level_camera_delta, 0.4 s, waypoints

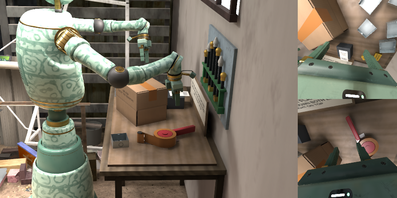R 146 687 1665, 10 98 18, 19 15 -97, 55. L -11 634 2153, 10 92 -37, 23 35 91, 106. Base. Camera 1693, 1 38 92, 100 -2 0

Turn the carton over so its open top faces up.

R505403540500519524500 L501527469494440531504 B500500500
